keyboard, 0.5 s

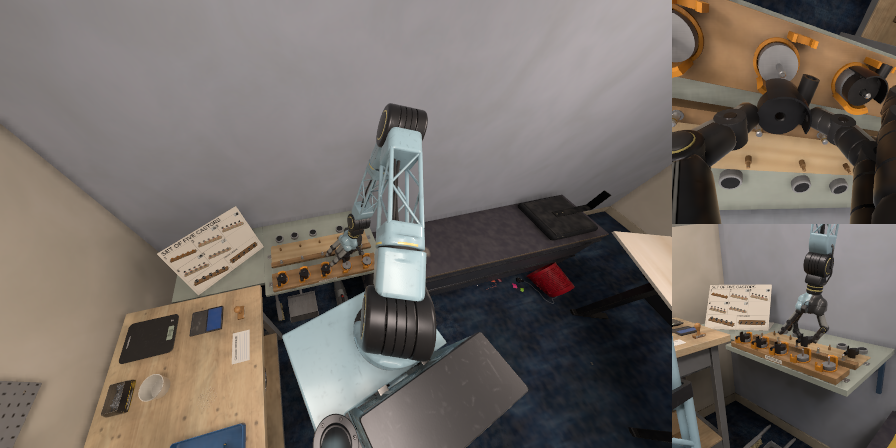R 52 1067 615, -18 98 -3, -87 -17 -46, 44, tips 0 -35 176, 30 103 174, 0 32 178, -30 95 176. Base. Camera 2048, 0 79 61, 100 0 0

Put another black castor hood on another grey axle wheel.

> d4 f28 s22 l1 x15
